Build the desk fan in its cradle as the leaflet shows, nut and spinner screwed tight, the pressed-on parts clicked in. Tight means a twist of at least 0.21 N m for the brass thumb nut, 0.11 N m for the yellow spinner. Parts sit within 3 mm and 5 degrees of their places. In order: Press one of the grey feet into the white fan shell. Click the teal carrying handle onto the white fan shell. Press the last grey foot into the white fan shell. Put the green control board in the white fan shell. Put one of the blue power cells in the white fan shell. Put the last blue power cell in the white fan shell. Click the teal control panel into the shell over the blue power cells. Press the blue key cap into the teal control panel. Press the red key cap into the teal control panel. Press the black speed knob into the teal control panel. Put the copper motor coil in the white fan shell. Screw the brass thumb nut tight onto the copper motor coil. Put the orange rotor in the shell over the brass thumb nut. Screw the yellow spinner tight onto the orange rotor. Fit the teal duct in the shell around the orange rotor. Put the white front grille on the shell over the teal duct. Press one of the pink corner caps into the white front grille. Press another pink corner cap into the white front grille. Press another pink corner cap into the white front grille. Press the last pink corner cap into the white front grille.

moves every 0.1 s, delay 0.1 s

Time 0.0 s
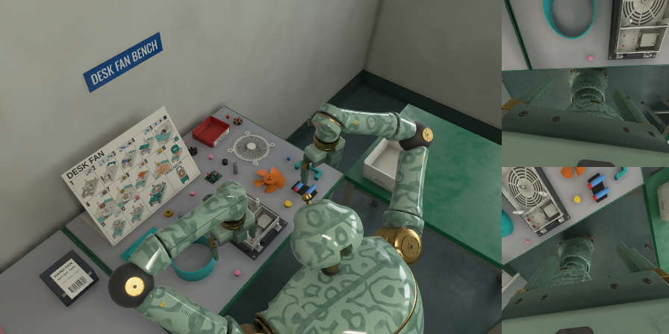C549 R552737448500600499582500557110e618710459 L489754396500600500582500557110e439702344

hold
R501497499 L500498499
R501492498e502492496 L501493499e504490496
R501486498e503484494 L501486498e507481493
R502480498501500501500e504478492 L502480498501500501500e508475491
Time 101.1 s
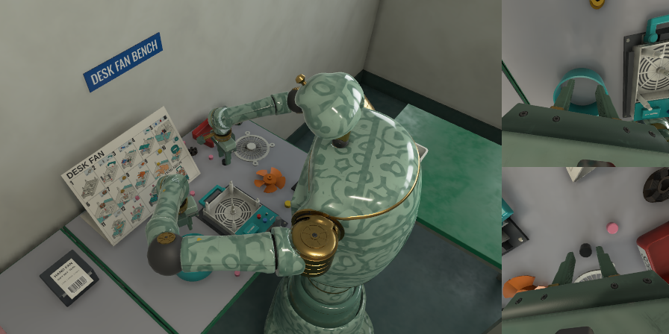C549 R474804521501600499443502582040e544742538 L446784428500600500590500543040e456702361

R500506500
hold
hold
R500499499500500501473
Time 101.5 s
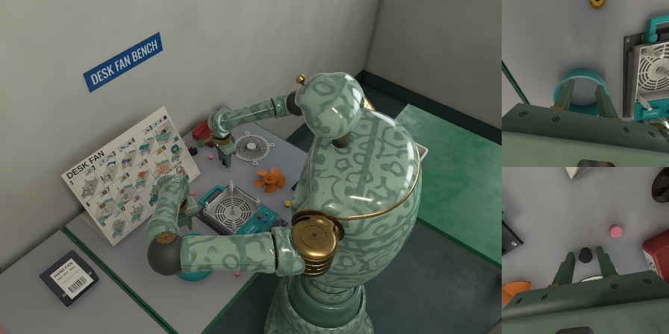C549 R474807521501600498443502582040e544743537 L446784428500600500590500543040e456702361

hold
R501499500500500500500
hold
R501498499
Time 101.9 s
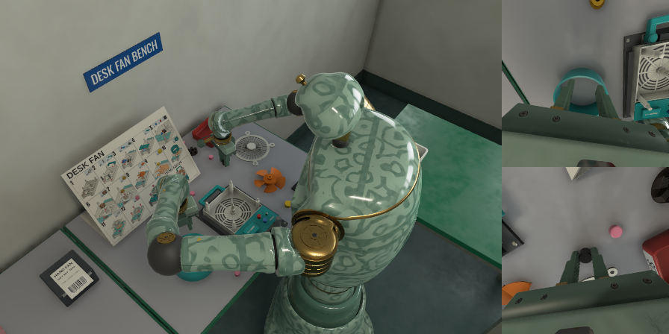C549 R474807520500600498443502582022e544743537 L446784428500600500590500543040e456702361

R502489496
R506478490500499500500
R514476477500497500500
R521479465500496500500
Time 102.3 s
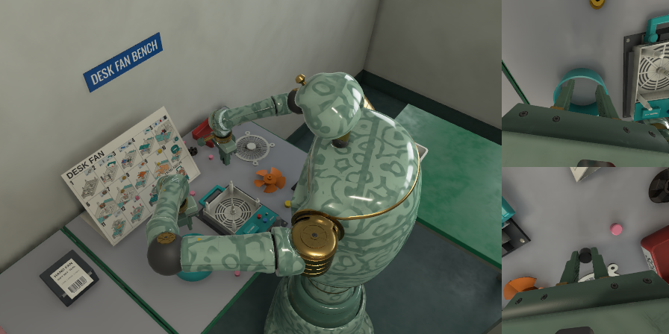C549 R475802518500600499443501582022e545741538 L446784428500600499590500543040e456702361

R525481458500495500500
R526482455500495499500
R527483453500495499500
R527482453500495499500
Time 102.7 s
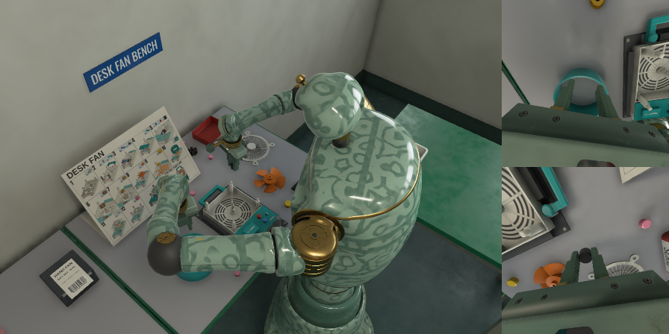C549 R486793499500600500437500577022e546739540 L446784428500600499590500544040e456702361

R527482453500495499500e488500495
R527482454499495500500
R527483454500495500500
R526483453500495500500
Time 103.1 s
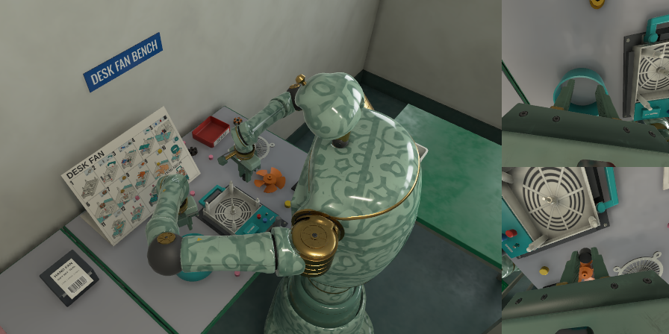C549 R498785480499600500431500572022e539738537 L446784428500600499590500543040e456702361

R527488452500495499500
R527495453500495499500
R524509459500495500500e480514473
R519520467499496500500e493525474
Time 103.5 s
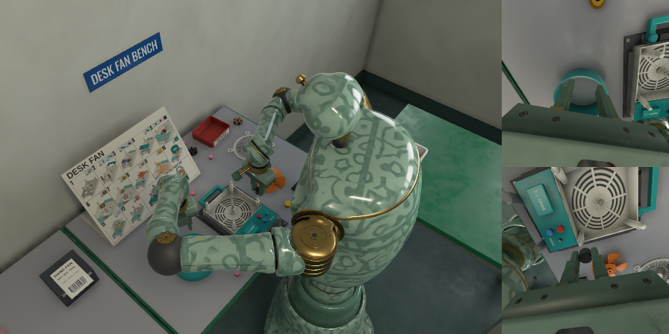C549 R509782460500600501426499567022e527739527 L446784428500600499590500543040e456702361

R513523479
R507520489500499500500
R503512496500499500500
hold
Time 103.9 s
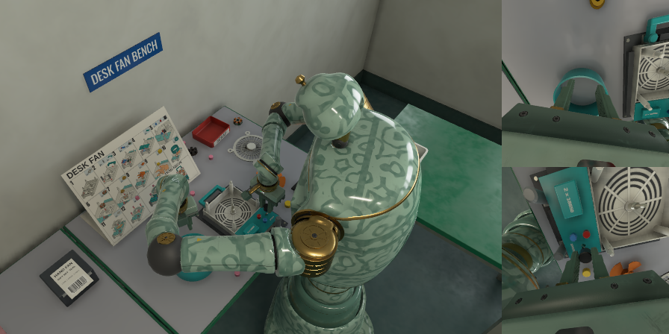C549 R513790452500600500424500565022e528746522 L446784428500600500590500544040e456702361

hold
hold
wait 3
R499502498499500500500
R499504497
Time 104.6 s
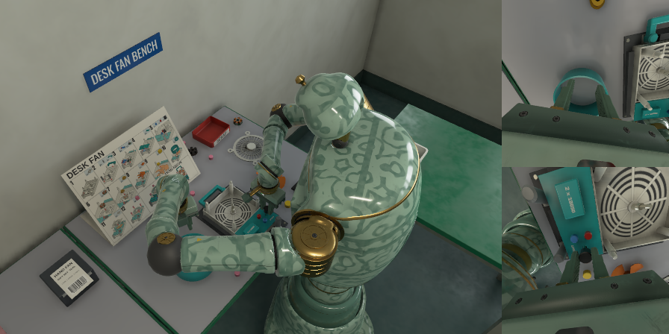C549 R514791452500600500424500565022e529747522 L446784428500600500590500543040e456702361

R500506497
R500507499
R500509500
R500509500
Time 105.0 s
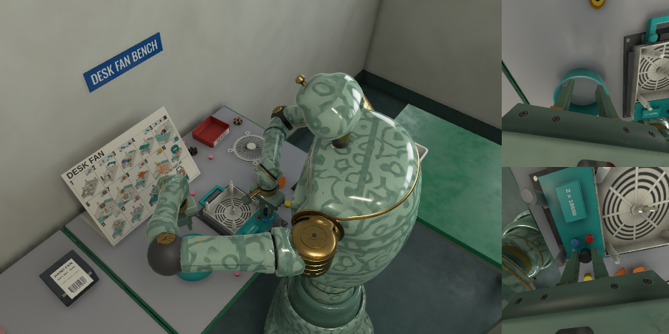C549 R513794451500600499424501565022e530749521 L446784428500600500590500543040e456702361

R501506500
hold
hold
R501502500500500500510
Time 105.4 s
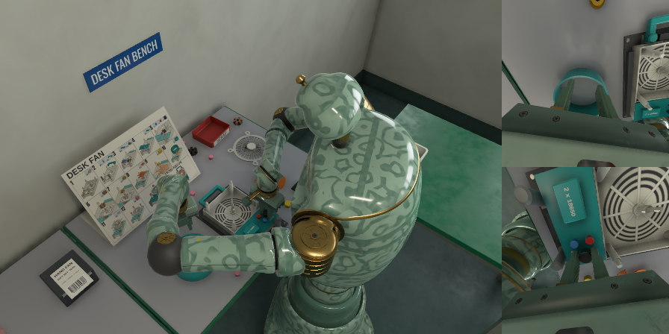C549 R513796451500600499424501565022e531750521 L446784428500600500590500543040e456702361

R501502500500500500506
R500499500
R500490500
R500483500
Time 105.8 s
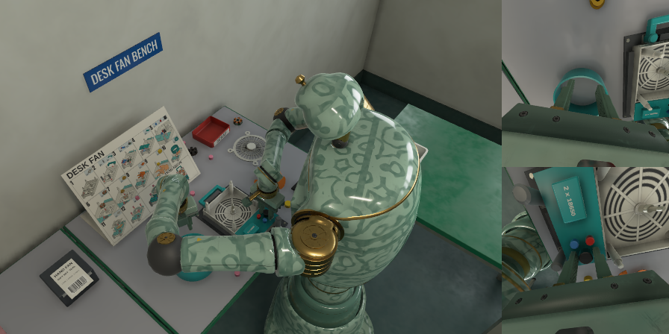C549 R513796451500600499424501565028e532751521 L446784428500600500590500543040e456702361

R500485500e494492501
R500491500e497497500
Re499499500
hold
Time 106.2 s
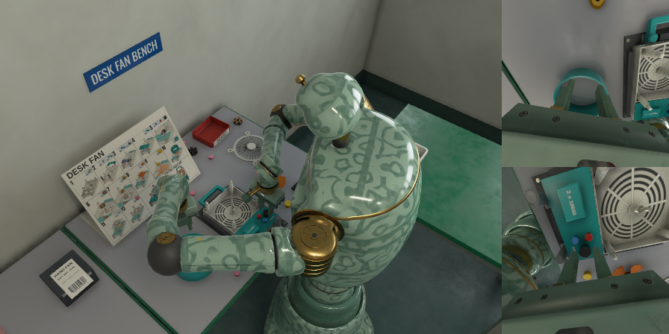C549 R513791451500600499424501565028e529747522 L446784428500600500590500543040e456702361

hold
R501499499500500500484
hold
hold
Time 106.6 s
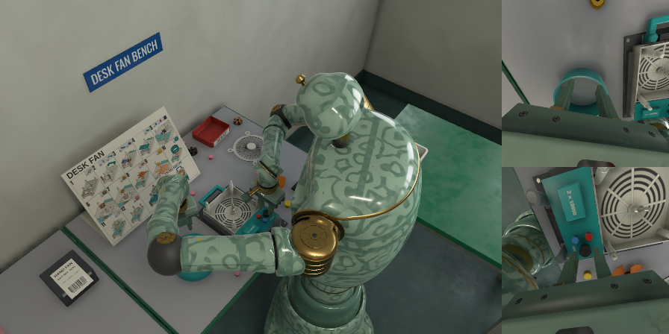C549 R513790451500600499424501565012e528747522 L446784428500600500590500543040e456702361

hold
R501503501
R501509501
R502512501
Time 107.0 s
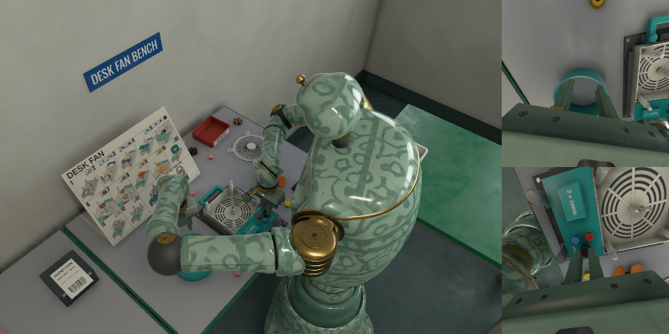C549 R513792451500600499424501565012e530748522 L446784428500600500590500543040e456702361

R502512501
R501512501
hold
hold
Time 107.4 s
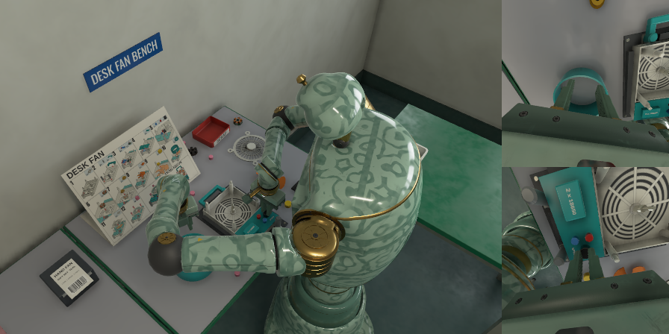C549 R513793451499600499424500564012e531749522 L446784428500600500590500543040e456702362

R501498501
R500484503
R498470511500499500500
R496466521500498500540e497474521
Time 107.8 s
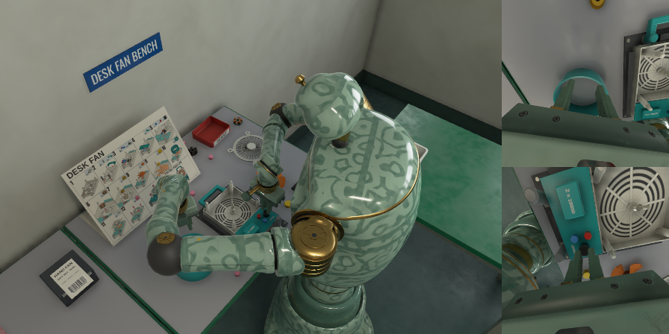C549 R513789453500600499423501564012e529746523 L446784428500600499590500544040e456702361

R494476534500497500540e515481528
R492488545500496500539e530488533
R491497551500495499500e539493533
R490503551501495499500e541496528
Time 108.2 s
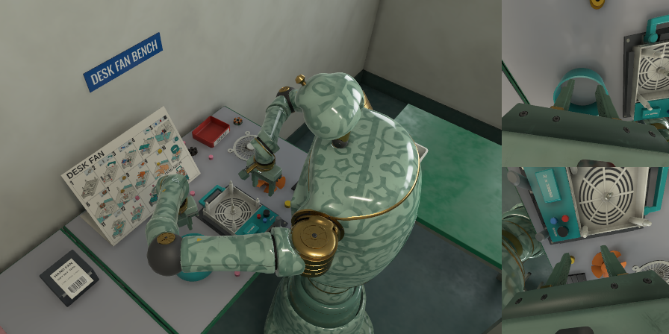C549 R509780471500600498420501560056e538737538 L446784428500600500590500543040e456702361

R490505551501495500500
R490506551501495500500
R490506552501495500500
R490506552501495500500
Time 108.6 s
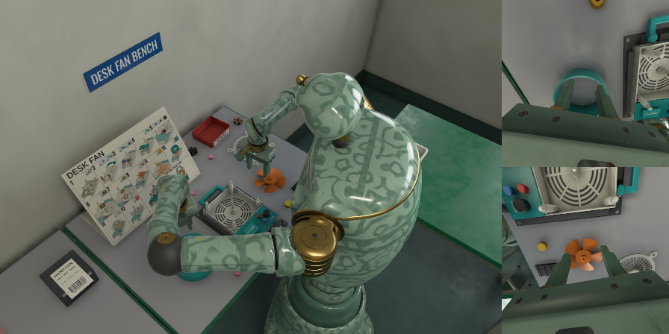C549 R505782491501600499416501554056e551735545 L446784428500600500590500543040e456702361

R491506551500495500500
R490505551500495500500
R490505551501495500500e518496505
R490505550501495500500
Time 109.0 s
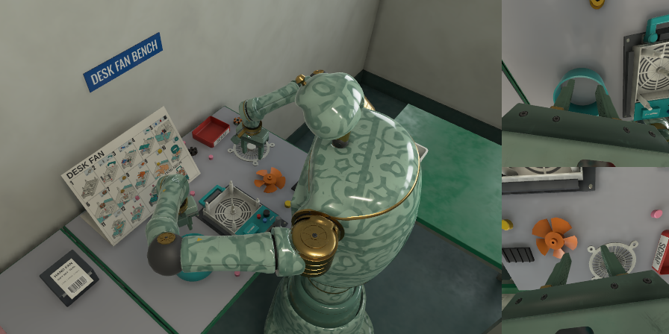C549 R501785513501600499412501548056e563732550 L446784428500600500590500543040e456702361

R490505550501495501500
R490505550501495501500
R490506551501495500500
R490506550500495500500
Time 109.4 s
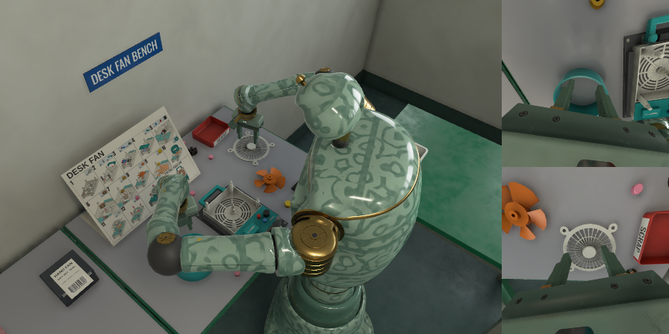C549 R496787535500600499409500542056e567730551 L446784428500600500590500543040e456702361

R489505551500495500500
R489505551501495500500
R489506551501495500500
R489507550501495501500
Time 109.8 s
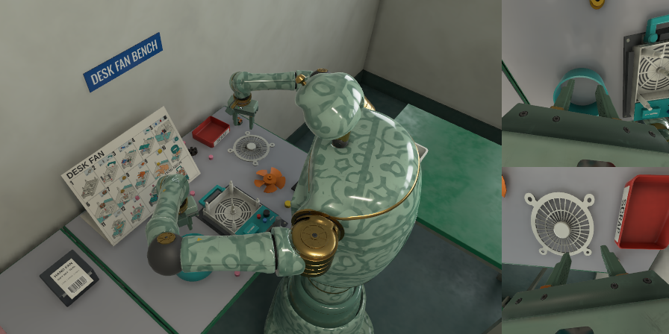C549 R491790561501600499406501534056e562731550 L446784428500600500590500544040e456702361

R489511547501496501500
R490515543501496500500
R493517531501497500500
R495515518502498500500
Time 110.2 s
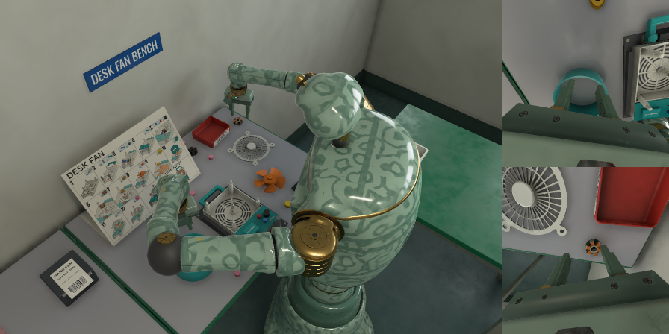C549 R487797579500600498404501529056e551733546 L446784428500600499590500543040e456702361

R497509508
R498503501501499501500
R499500499
hold
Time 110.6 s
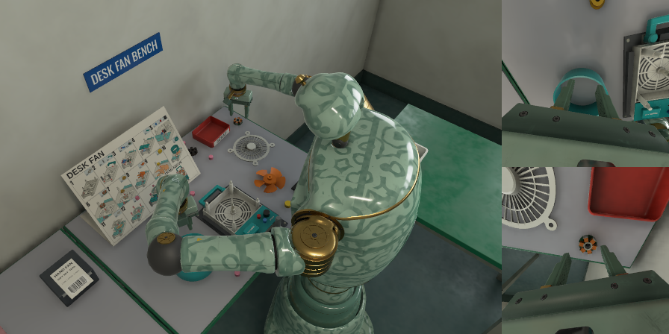C549 R487799581500600500404500528056e549733545 L446784428500600500590500543040e456702361

hold
hold
hold
R498507499500499500500
R495514499499497499500
